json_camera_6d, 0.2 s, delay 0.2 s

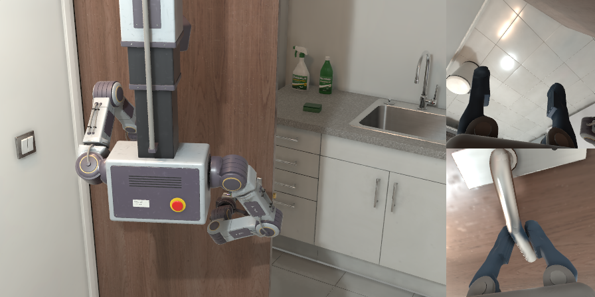R 42 177 2515, 28 -38 88, 3 92 39, 12. L -315 101 2486, 0 92 40, 100 3 -8, 72. Base. Camera 2184, 0 -92 -40
{"right": {"position": [0.042, 0.177, 2.515], "rotation": [0.960, 0.084, -0.266, 0.026, 0.922, 0.387], "gripper": 0.012}, "left": {"position": [-0.315, 0.101, 2.486], "rotation": [0.086, -0.394, 0.915, 0.996, 0.033, -0.079], "gripper": 0.072}, "base": [0.000, 0.000, 0.000]}

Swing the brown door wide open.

{"right": {"position": [0.029, 0.176, 2.518], "rotation": [0.966, 0.101, -0.238, 0.001, 0.919, 0.394], "gripper": 0.002}, "left": {"position": [-0.315, 0.101, 2.486], "rotation": [0.086, -0.394, 0.915, 0.996, 0.034, -0.079], "gripper": 0.072}, "base": [-0.052, 0.088, -0.135]}
